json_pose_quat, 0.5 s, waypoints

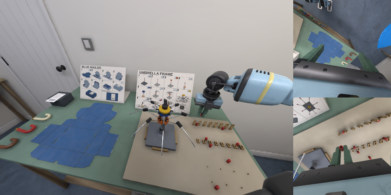R 501 -398 961, 1 1 -100, -50 -87 -1, 11. L 371 466 1292, 0 0 -100, 0 100 0, 110. Base. Head -12 36. Camera 186 -19 1357, 79 -17 -59, -21 -98 0
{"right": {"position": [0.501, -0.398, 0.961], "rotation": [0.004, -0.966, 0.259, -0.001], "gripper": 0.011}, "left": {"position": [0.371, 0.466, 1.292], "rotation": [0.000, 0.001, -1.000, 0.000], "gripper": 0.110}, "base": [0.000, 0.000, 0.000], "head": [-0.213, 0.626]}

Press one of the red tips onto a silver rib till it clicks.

{"right": {"position": [0.521, -0.277, 1.077], "rotation": [0.015, -0.866, 0.500, 0.006], "gripper": 0.006}}
